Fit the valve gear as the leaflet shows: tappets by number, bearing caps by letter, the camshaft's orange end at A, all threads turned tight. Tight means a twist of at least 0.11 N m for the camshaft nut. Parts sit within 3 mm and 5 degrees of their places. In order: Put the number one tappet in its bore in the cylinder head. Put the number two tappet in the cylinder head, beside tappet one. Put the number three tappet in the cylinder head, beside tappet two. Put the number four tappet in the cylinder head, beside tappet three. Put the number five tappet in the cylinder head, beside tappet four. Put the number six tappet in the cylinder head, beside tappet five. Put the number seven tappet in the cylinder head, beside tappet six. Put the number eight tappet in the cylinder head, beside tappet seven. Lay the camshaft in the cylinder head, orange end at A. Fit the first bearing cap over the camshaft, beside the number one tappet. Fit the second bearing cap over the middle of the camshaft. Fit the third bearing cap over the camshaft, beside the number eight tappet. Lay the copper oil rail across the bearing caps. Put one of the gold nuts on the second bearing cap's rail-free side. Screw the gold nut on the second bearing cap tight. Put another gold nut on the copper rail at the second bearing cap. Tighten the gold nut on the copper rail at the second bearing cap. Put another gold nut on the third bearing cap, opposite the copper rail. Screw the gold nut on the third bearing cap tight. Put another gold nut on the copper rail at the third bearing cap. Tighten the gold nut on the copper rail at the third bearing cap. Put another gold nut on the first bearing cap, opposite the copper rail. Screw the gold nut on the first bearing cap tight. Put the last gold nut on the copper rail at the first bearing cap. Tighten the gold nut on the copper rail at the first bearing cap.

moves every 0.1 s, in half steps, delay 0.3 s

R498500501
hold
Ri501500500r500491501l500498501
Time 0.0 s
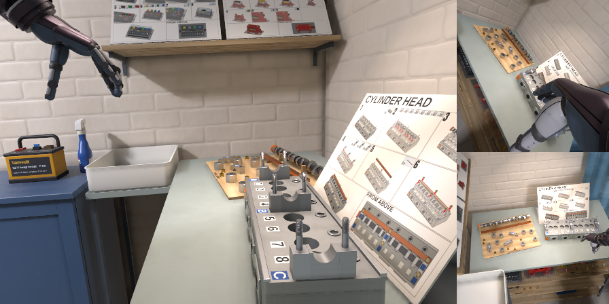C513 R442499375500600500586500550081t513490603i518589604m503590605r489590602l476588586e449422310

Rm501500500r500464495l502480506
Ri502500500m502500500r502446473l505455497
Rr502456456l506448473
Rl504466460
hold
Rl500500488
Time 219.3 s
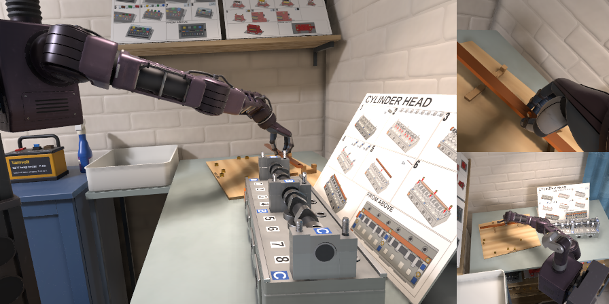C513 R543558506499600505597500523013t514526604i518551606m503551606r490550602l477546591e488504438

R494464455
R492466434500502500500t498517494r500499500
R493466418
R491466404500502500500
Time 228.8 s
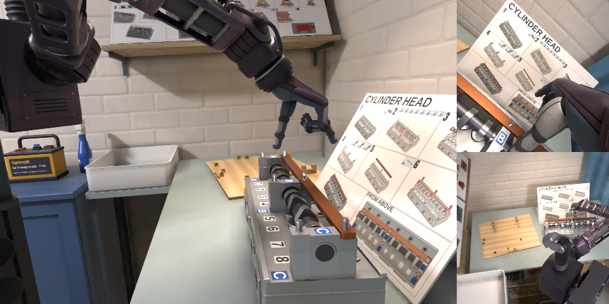C513 R534525378502600505600497507060t513490603i513589604m505536564r492533557l482533551e456459340

R478502567498488501500t500510488i500490488
R472516585498482501500t501511492i501490491
R468526596498480501500t501511497i501489497
R466530600500478500500t501509498i501490499
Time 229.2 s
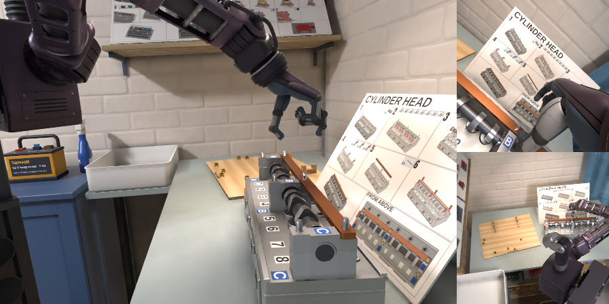C513 R532523385502600505599497511036t513506596i513573597m505537563r492533556l482533550e457459340

R466532600500478500500t500504500i500495500
R464532602498478501500t500501500i501496500
R464532602498478501500t500499500i500498500
R466532603500476500500t500501500
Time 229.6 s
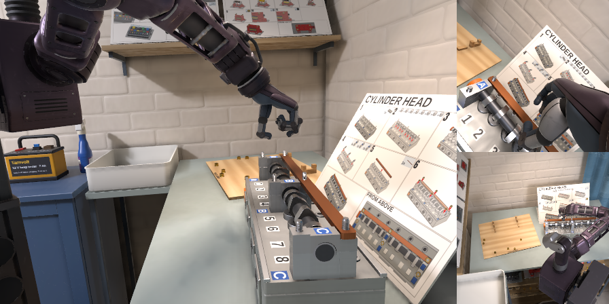C513 R525528404501600504597498525018t514518591i514560592m505537563r492533556l482533550e464463343

R466532603500476500500t500499500
R464532602500478500500t500503499i501495499m500500499r500501498l500500499
R464532602499478498500t500501499i500498499r500501499l501500500
R466530600499478498500t501506498i501495498m500500498r500500498l500500499
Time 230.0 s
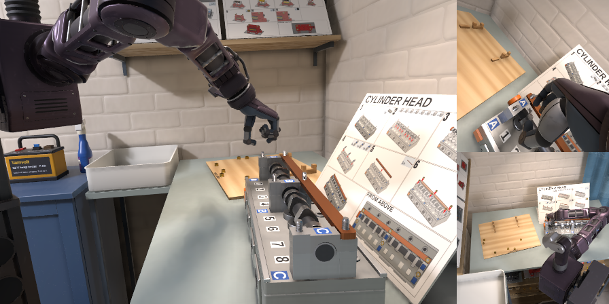C513 R518535425500600503591498540016t514518591i514558592m505537563r492533556l482533550e475471350

R466530600498478501500t500501501i499502501m500500501r500500501l500500501
R464532602498478501500m500500501
R464532602499476498500t500499501e534550583
R463532600499476498500
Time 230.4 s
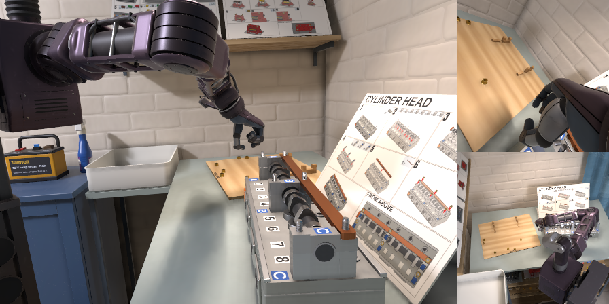C513 R511542445500600502584499554011t514522589i515554590m505536561r492534555l482533550e487482363

R465530599500478500500i500501500
R463532600500478500500
R466530600499478498500
R466528595499480498500
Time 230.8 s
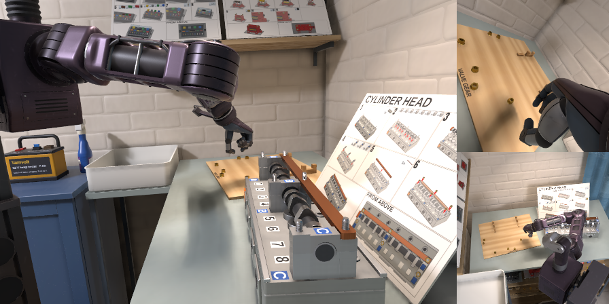C513 R504549466499600501574500568013t514521591i514557592m505536562r492534556l482533551e494493380

R469528588502480499500
R471528575502482499500e496518568
R475528564500484500500e493516560
R481526552500488500500
